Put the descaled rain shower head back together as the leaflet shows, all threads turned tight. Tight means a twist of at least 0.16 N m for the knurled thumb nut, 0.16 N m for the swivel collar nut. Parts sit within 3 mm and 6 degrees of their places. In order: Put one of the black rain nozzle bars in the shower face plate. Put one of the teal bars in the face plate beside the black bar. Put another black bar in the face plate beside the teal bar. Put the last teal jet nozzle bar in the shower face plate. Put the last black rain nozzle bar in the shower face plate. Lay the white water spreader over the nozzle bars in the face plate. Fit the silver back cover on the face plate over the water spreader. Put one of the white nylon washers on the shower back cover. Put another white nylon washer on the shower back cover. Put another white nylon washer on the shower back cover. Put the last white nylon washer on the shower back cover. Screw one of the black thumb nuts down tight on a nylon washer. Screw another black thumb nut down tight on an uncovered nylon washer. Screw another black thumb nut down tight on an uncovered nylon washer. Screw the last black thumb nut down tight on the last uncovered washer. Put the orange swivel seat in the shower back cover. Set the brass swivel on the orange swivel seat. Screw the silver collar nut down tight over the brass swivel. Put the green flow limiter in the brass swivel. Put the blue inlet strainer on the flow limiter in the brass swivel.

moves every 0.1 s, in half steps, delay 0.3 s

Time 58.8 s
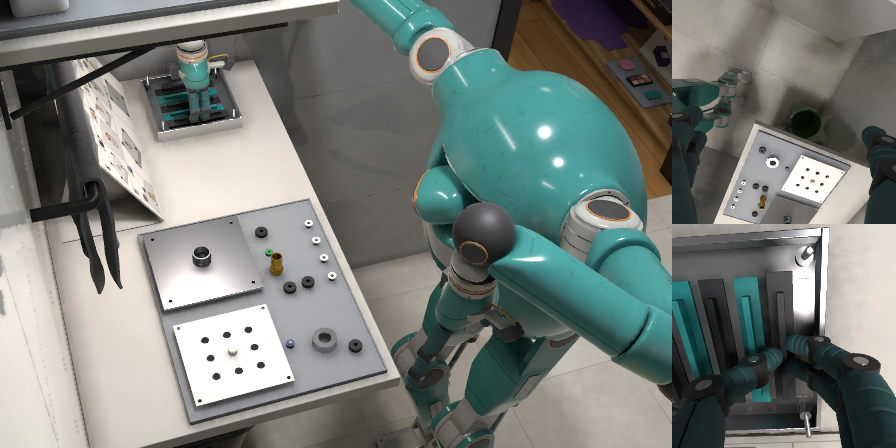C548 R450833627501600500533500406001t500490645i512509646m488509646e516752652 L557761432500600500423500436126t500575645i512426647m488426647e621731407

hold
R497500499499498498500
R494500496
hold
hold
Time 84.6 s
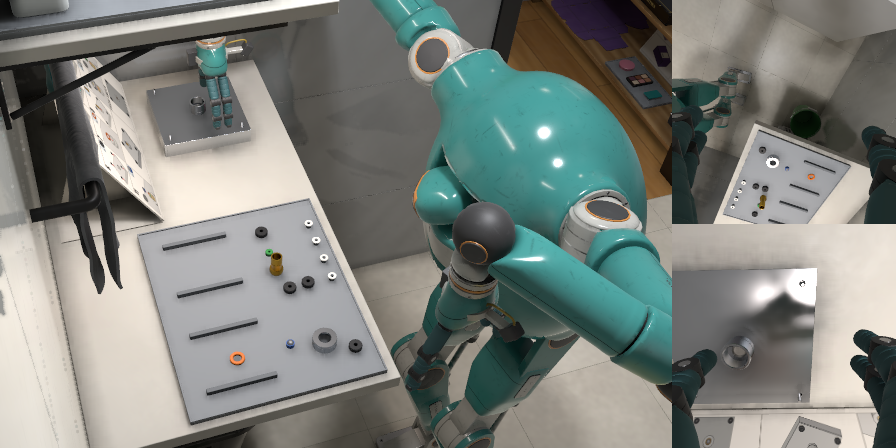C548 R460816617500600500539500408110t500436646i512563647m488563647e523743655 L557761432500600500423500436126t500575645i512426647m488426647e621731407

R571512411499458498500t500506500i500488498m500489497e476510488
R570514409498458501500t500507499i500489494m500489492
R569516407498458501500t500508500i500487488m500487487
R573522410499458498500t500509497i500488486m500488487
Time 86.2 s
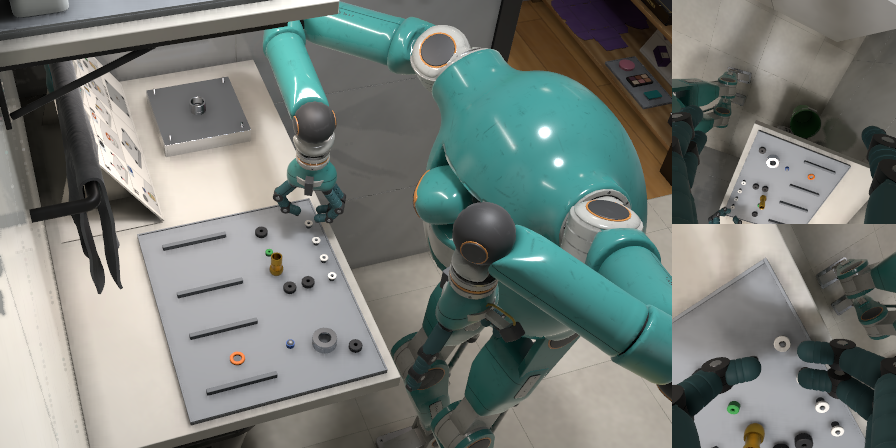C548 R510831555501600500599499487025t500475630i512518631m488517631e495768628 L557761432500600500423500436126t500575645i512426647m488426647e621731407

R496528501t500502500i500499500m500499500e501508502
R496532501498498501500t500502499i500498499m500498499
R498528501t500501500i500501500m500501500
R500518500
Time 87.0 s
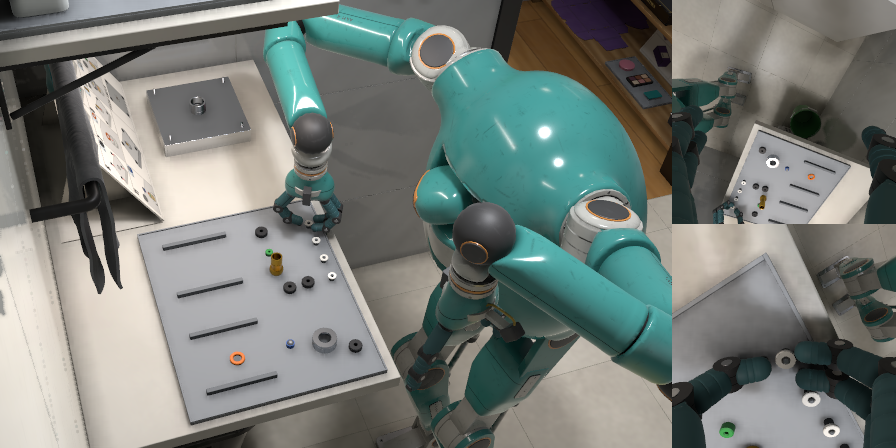C548 R509838555500600499599499488017t500482629i512516630m488516630e496771629 L557761432500600500423500436126t500575645i512426647m488426647e621731407

hold
Rt500505500i500495500m500495500
Rt500504500i500495500m500495500
Rt500498500i500499500m500495500
Rm500495501
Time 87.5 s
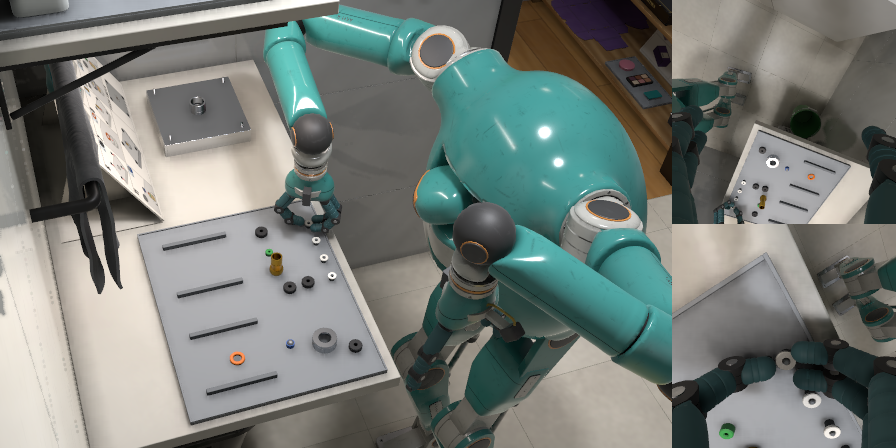C548 R509838555500600499599500488009t500486629i512512631m488513630e496771629 L557761432500600500423500436126t500575645i512426647m488426647e621731407

Ri500501500m500495501
Rt500501500i500499500m500500499
Rt500503499i500497499m500500499
Rt500504498m500500498
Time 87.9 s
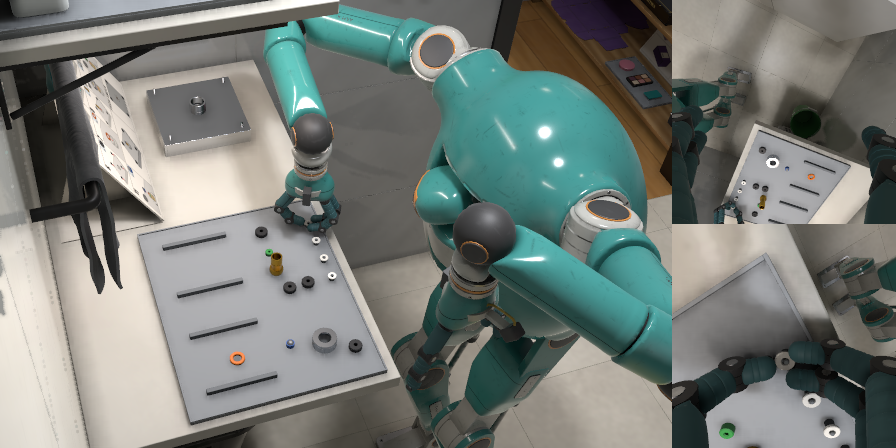C548 R509838555500600499599500488007t500485630i512512631m488508631e496771629 L557761432500600500423500436126t500575645i512426647m488426647e621731407

hold
Rt500502500m500499500
R500496500t500501500
R500488500
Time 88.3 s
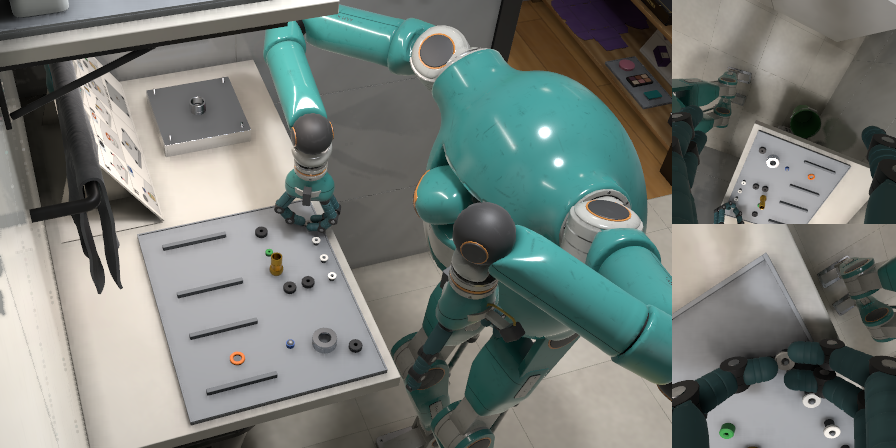C548 R509838555500600499599500488005t500487629i512511631m488507630e496771629 L557761432500600500423500436126t500575645i512426647m488426647e621731407

R500480500t500501500i500497499
R500474500
R488470513
R466464534t500502499
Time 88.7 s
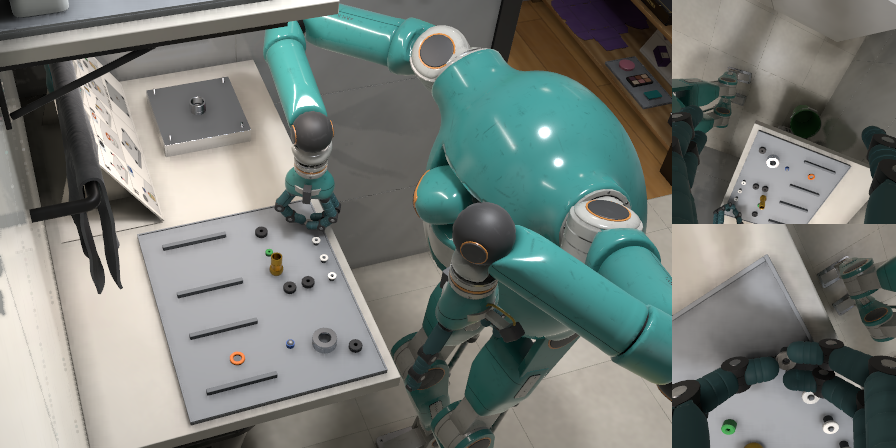C548 R509836555500600499599500488004t500488629i512510631m488506630e496770629 L557761432500600500423500436126t500575645i512426647m488426647e621731407

R443464558
R429470577m500499500
R420476586
R418482587
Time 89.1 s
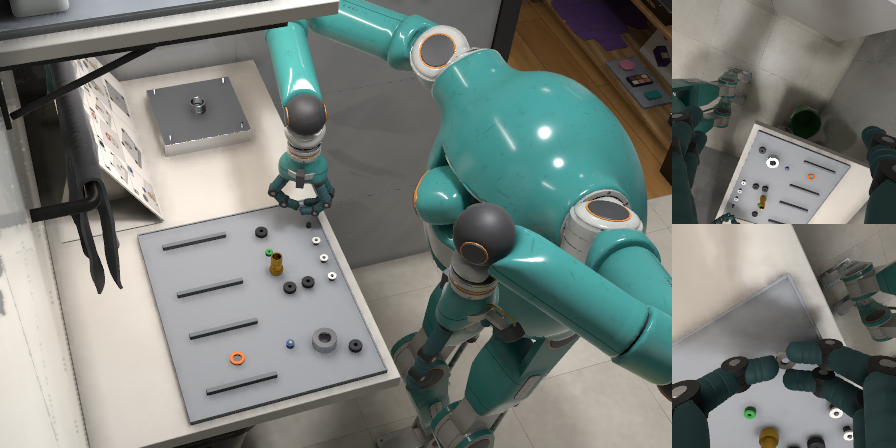C548 R504829560500600499599500488003t500487629i512510631m488506630e498765633 L557761432500600500423500436126t500575645i512426647m488426647e621731407

R416484588503502501500
R414486589
R416488588
R416490588
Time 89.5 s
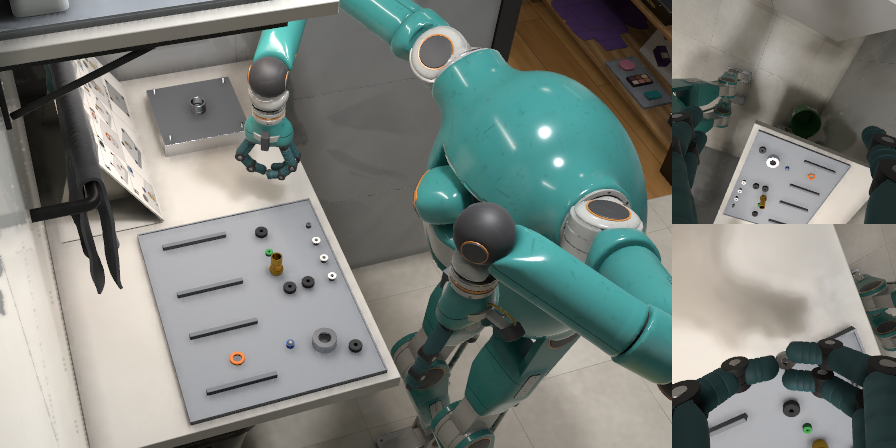C548 R484824581500600500599500487003t500487629i512510631m488506630e512751649 L557761432500600500423500436126t500575645i512426647m488426647e621731407

R416490588
R418492587
R418494587
R414496589t500503499e486506490
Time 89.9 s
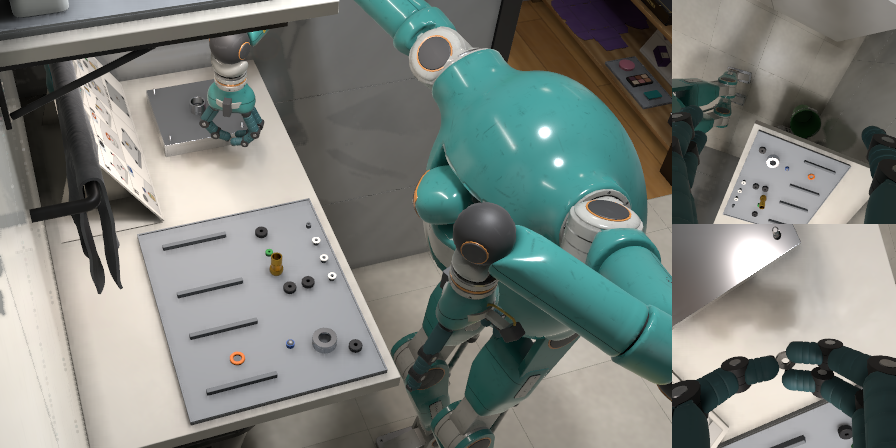C548 R468822597500600500599500487003t500487629i512510631m488506630e517748652 L557761432500600500423500436126t500575645i512426647m488426647e621731407

R416498588e477516485 Le500500500
R414498589m500499499e469528480
R418504587t500503498e462536474
R420506582e456536463
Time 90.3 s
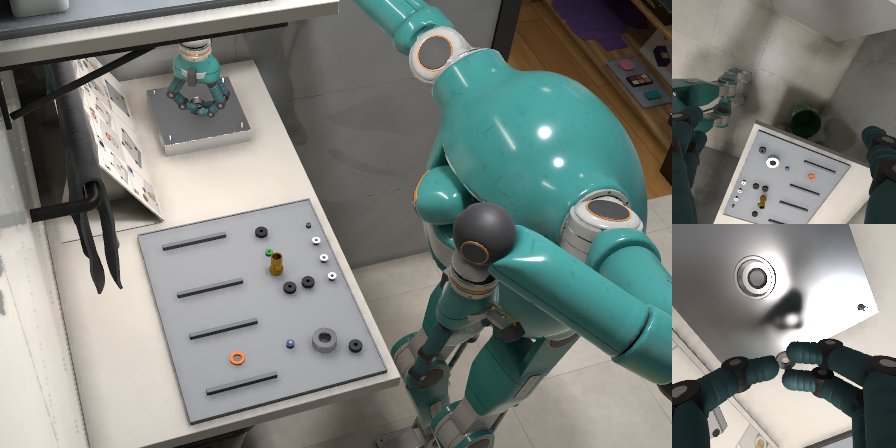C548 R450821616500600500599500487003t500488630i512510631m488506630e516749652 L557761432500600500423500436126t500575645i512426647m488426647e621731407

R429514572
R442516556i500496498
R465524537
R481514518
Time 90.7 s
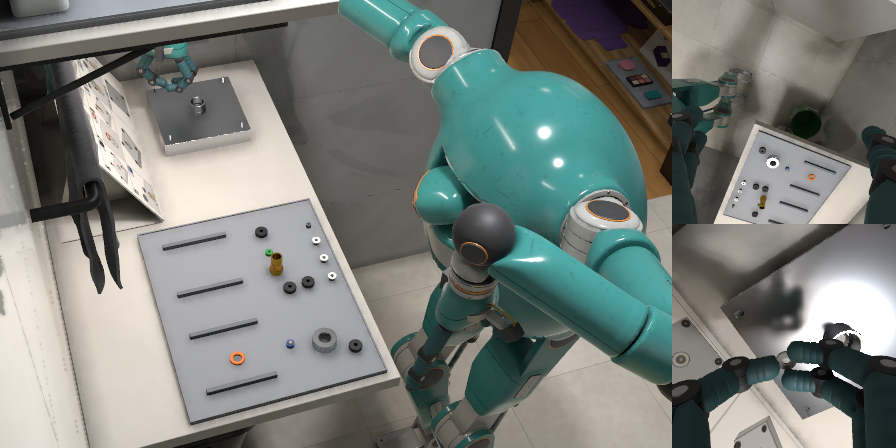C548 R433822635500600499599499487003t500488629i512510631m488505629e508756646 L557761432500600500423500436126t500575645i512426647m488426647e621731407

Ri500497498
Rt500502499i500497499m500501501
hold
R500502500
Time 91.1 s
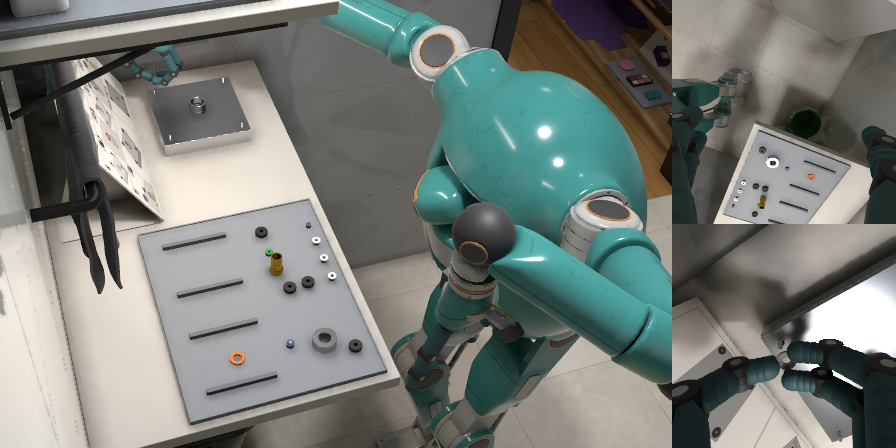C548 R426825641500600500599500487003t500488629i512510631m488505629e501762638 L557761432500600500423500436126t500575645i512426647m488426647e622731407

hold
hold
hold
R500504500
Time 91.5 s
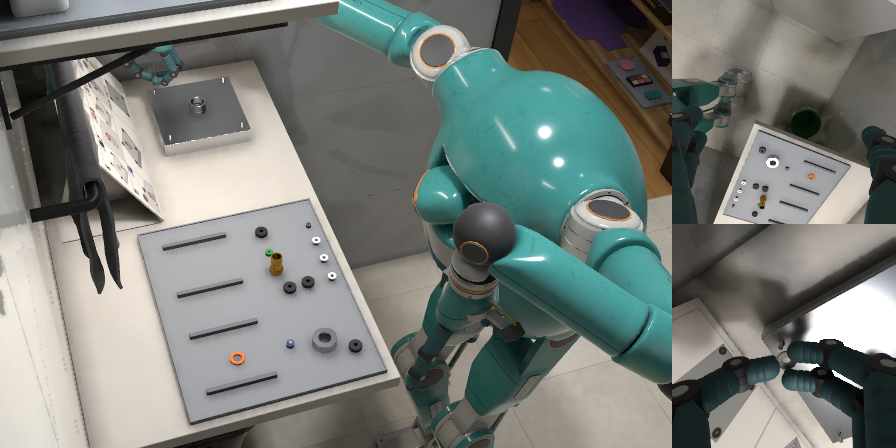C548 R426825641500600500599500487003t500488629i512511631m488505630e501762638 L557761432500600500423500436126t500575645i512426647m488426647e622731407

R498508501
R497510499
R497510499
R498510501
R498510501
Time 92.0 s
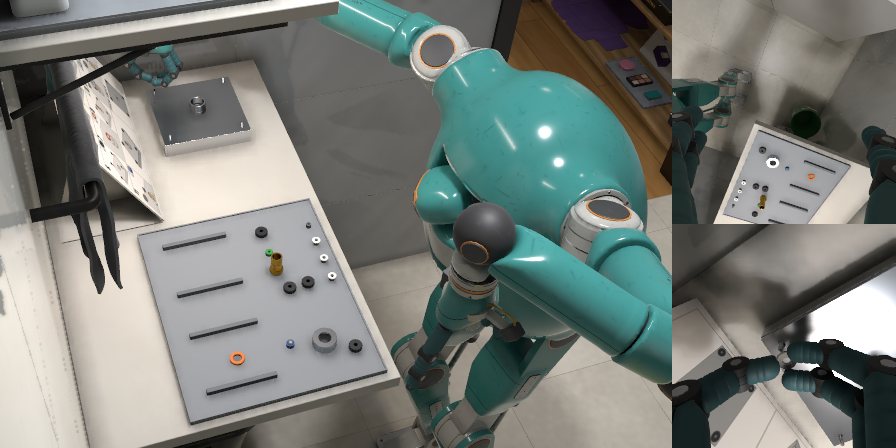C548 R426826641500600500599500487003t500488629i512511631m488505630e501762638 L557761432500600500423500436126t500575645i512426647m488426647e622731407

R498510501
R497512499
R497512499
R498512501
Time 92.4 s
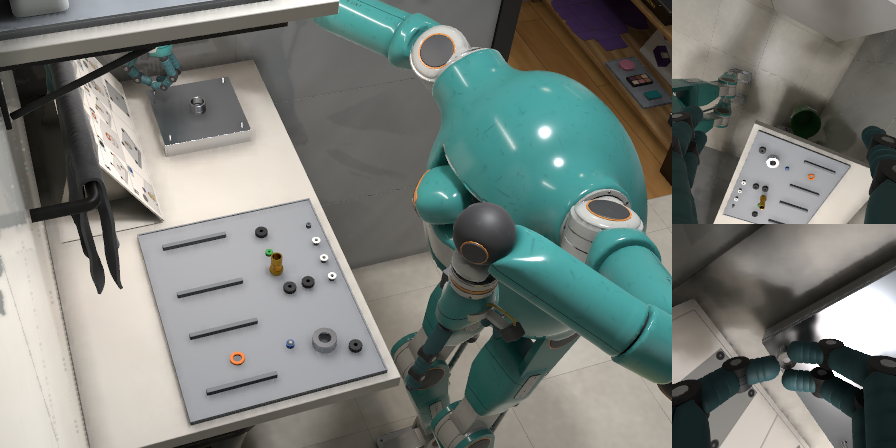C548 R426828641500600500599500487003t500488629i512511631m488505630e500763637 L557761432500600500423500436126t500575645i512426647m488426647e622731407

R500510500
R500510500
R500510500
R500498500
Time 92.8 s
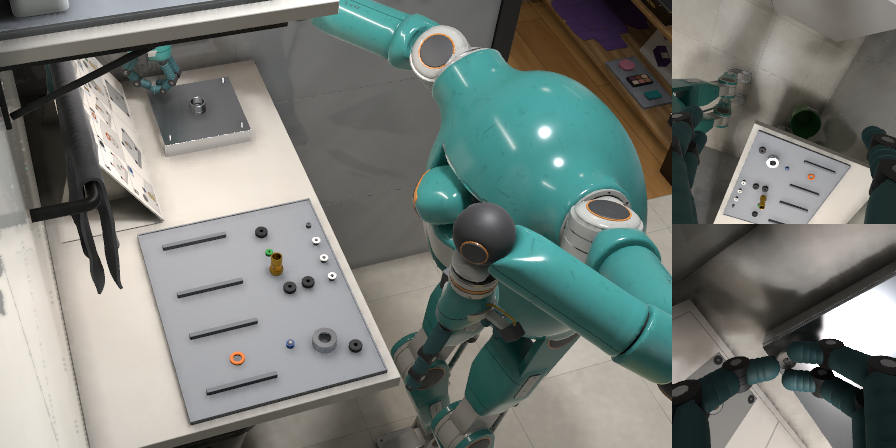C548 R425831641500600500599500487003t500488629i512511631m488505630e500765636 L557761432500600500423500436126t500575645i512426647m488426647e622731407

hold
hold
hold
hold
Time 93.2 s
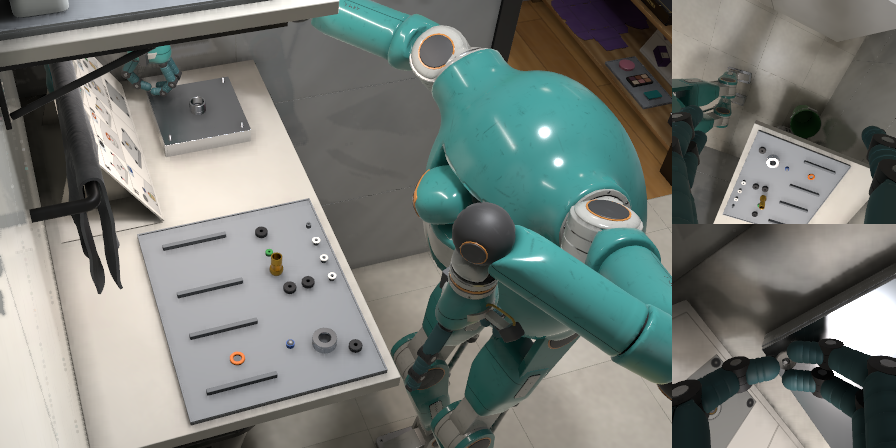C548 R425831641500600500599500487003t500488629i512510631m488506630e500765636 L557761432500600500423500436126t500575645i512426647m488426647e621731407

hold
R499500498
R497502499
R499502498
hold
R501500497
hold
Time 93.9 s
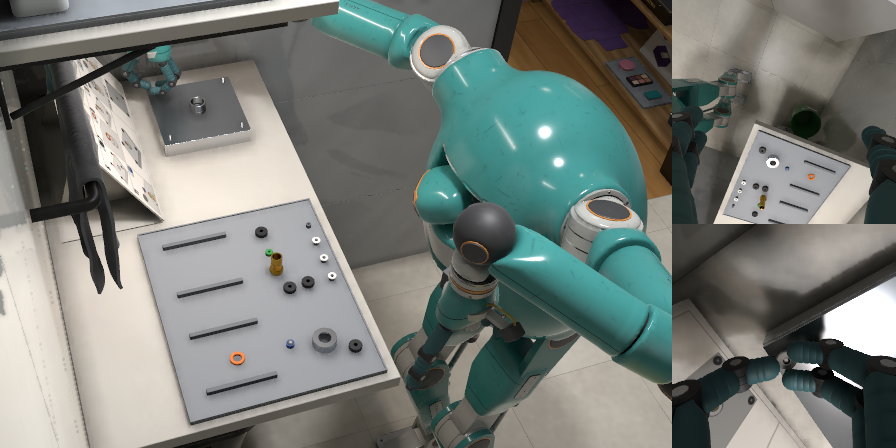C548 R425831641500600500599500487003t500488629i512510631m488506630e500765636 L557761432500600500423500436126t500575645i512426647m488426647e622731407

R504500499
Ri500496497
R503500501t500503498
Rm500499500
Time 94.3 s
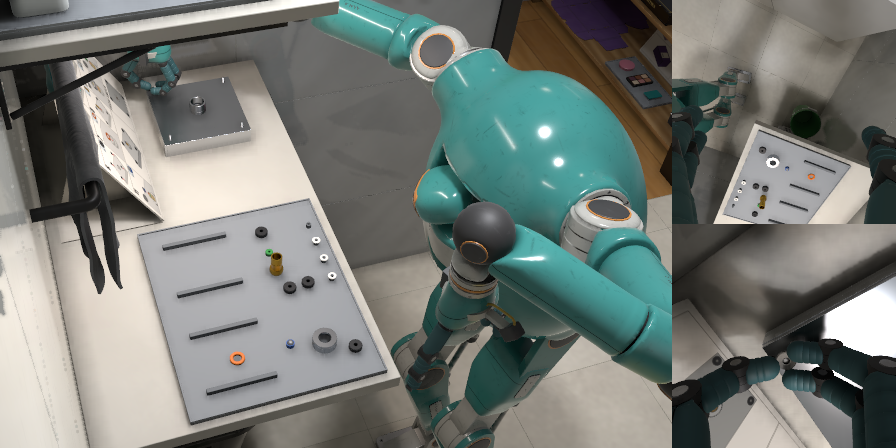C548 R425831641500600500599500487003t500488630i512510631m488506630e500765636 L557761432500600500423500436126t500575645i512426647m488426647e621731407

R499500503t500502498i500497498m500501500
Rm500500499
hold
R498498501t500502499i500497499
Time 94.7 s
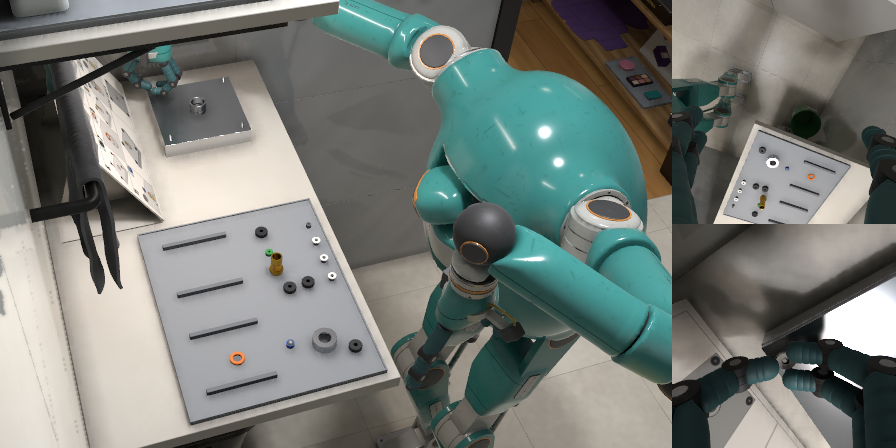C548 R426831641500600500599500487003t500488630i512510630m488506630e500765636 L557761432500600500423500436126t500575645i512426647m488426647e622731407

hold
R497500499
hold
hold
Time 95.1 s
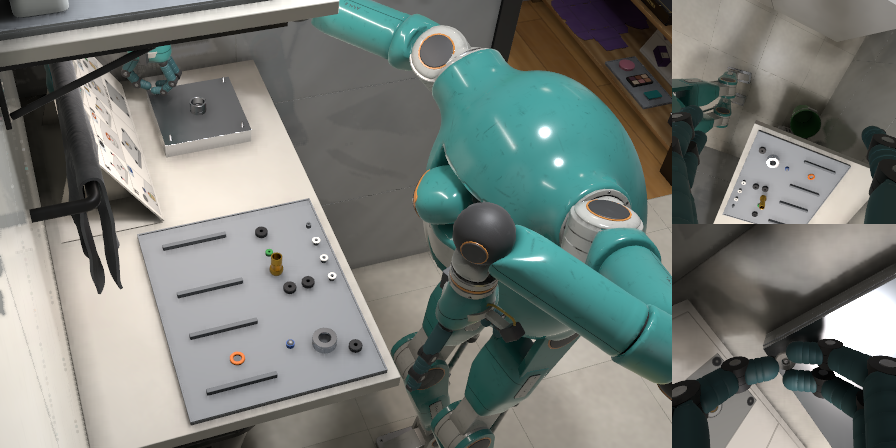C548 R425831641500600500599500487003t500488629i512510631m488506630e500765636 L557761432500600500423500436126t500575645i512426647m488426647e622731407

hold
R502500499
hold
hold
hold
